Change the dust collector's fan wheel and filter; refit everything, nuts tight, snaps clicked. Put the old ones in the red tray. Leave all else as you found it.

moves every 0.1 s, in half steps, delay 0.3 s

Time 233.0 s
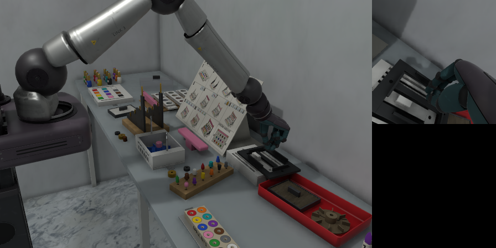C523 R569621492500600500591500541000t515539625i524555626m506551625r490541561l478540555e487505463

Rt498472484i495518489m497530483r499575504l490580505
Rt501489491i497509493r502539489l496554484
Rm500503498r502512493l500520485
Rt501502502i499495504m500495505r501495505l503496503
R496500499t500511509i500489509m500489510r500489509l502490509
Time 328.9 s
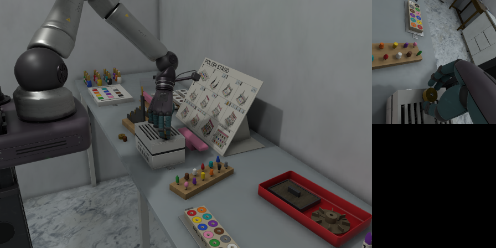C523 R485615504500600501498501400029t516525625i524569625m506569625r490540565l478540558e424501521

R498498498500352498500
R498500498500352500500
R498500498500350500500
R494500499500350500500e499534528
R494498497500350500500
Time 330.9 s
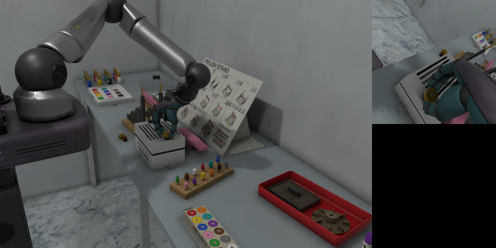C523 R485614504501600500415501553030t516524625i524569625m506569625r490540566l479539559e443518525

R500498498500360500500t500505500i500497501m500495500e422516526
R500498500500400502500t499499500i500496500m500495500
R498498500500444500500i500496500m500495500
Ri500494500m500498500
R501500496500502500500t499503499i499500500
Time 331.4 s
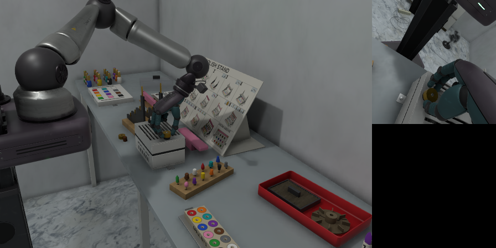C523 R485614504500600500411501455023t517527625i524566625m506565625r490540566l479539559e433523530

R501500496500544500500t501515496i499495498m500495497r500501498l500500499
R500500498500590500500t503526492i498490496m499489495r500500497l500500497
R500500498500624500500t504532488i498485495m499485493
R499498496500640500500r500500497e568488476
R499498496500644500500t505530489i497485495r500500497l501501498
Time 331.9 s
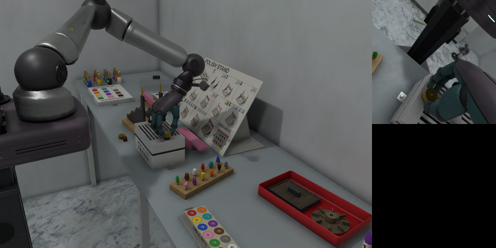C523 R485615504500600500413500451020t515527624i524563625m506562625r490540565l479539559e429523531

R499498496502646500500l501501498
R499498496502646500500r500500497l501501498
R499498496502646500500t506530488l500500498e510466481
R499498496502646500500
R497498495502646500500r500501497l500500498
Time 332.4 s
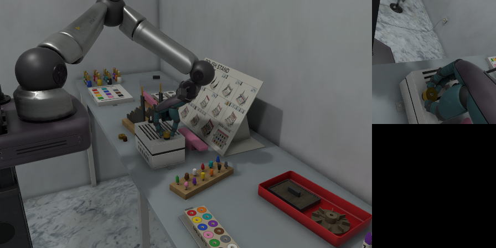C523 R485615504500600500410501544018t514529624i523562625m506561625r490540561l479540555e442520526

R497498495502646500500e454456497
R496498497500646500500
R496498497500644500500r500501499l500501499
R496498497500644500500e385454502
R496498497500646500500
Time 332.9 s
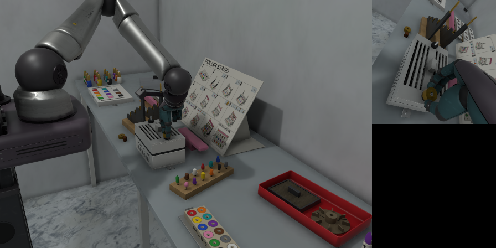C523 R486615504500600500490500599018t515529624i523563625m506561625r490541557l479540552e440512523

R496498497500646498500r500501499l500501499
R496498497500646498500e361450473
R496498497500646498500
R496498497502646498500
R498498500500646498500
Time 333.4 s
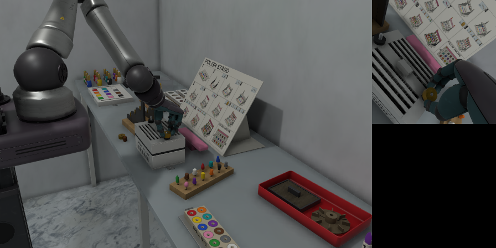C523 R486615504500600500579501562018t515529624i523563625m506561625r490542556l478542551e419503523

R498498500500646500500
R496498499500646500500e529482487
R496498499500648500500
R496498499500646502500
R498498500500646502500
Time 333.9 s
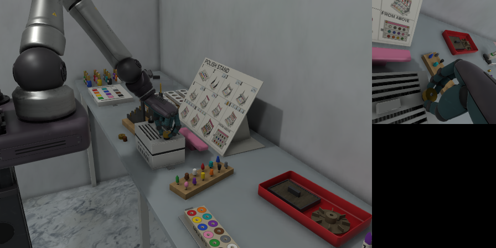C523 R486615504501600500594500466018t514528624i523562625m506561625r490542556l478542551e405493515

R498498500502646502500t509531488r499501500
R496498497500646502500
R496498497502640502500
R494498499501602504500t512530488i498488495m499482492
hold
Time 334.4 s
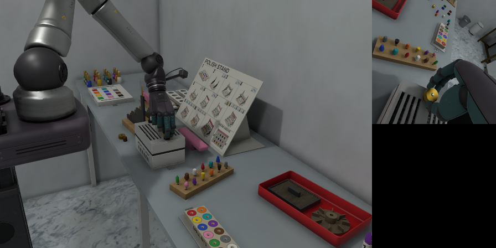C523 R486615504501600500521500402018t511529624i523561625m506564626r490543556l478542551e416497519

hold
hold
Rt515529489
R494498499500502500500
hold
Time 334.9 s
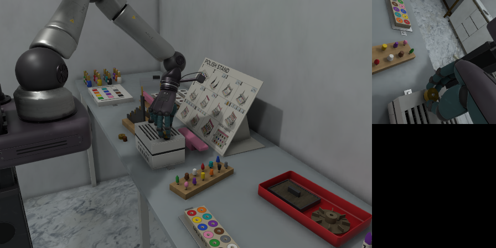C523 R486615504500600500468500405016t510530623i525560625m505564626r490543556l478542551e428502521

Rt515529488i496487494
hold
Rt508515496i498493498m500490496
Rt499500500i500500501m500499500
Rt500498500i500502500m500502500
Rt500496500i500504500m500504500
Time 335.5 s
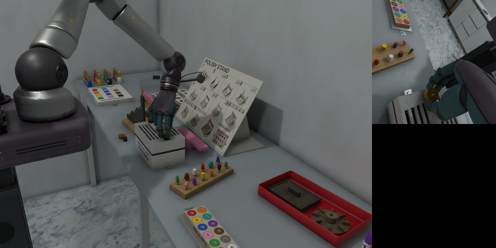C523 R486615504501600500467500406017t511530624i525560624m505564626r490543556l478542551e428502521

Rt502493500i500508500m500507500r500499502l500499501
R496498497t503494500i499508500m501505500r500500504l501497503
Rt503497501i498506500r500499503l500499504
Ri498502500m501500499r500498506l501499506
R501498496500478500500t502501500r500498505l501499505
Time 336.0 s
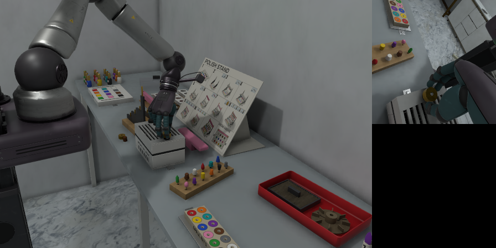C523 R485615504500600500467500406029t512524624i525567625m505570626r490542557l478541551e428502521

R501496496500440500500i500499500r500500504l501499504
R498496498500402500500r500500502
R496494497500380500500r500500502l500500501
R498494500500372500500
R498494498500368500500
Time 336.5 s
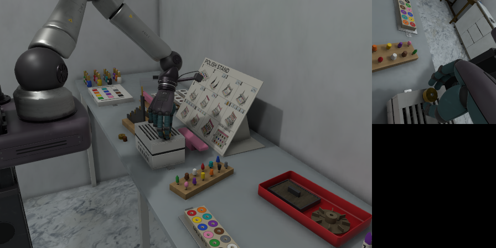C523 R485614504500600500483500401032t515523624i524571625m506570625r490541564l479539558e426501521

R500494500500368500500
R498494500500368498500
R498494500500370498500
R496496499500370498500
R496496497500368500500
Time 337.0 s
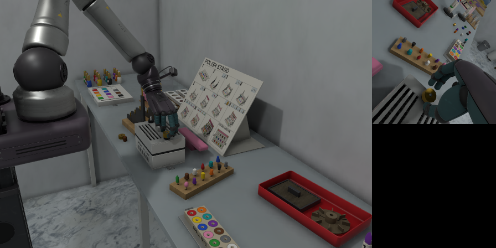C523 R486613504500600500566500425032t515523624i524570625m506571625r490540566l478539559e412493516

R496496497500368500500e491532525
R494494497500390500500
R494496497500430500500
hold
hold
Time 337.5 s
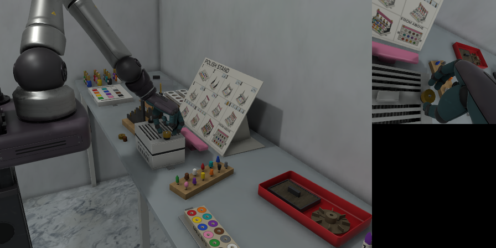C523 R486613504500600500600500507032t515523624i524570625m506571625r490540566l478539559e405492514

hold
hold
R498478498
R496456501502498500500t500499500i500501500m500501500
R480440519502488500500
R462442538500478500500e462426419
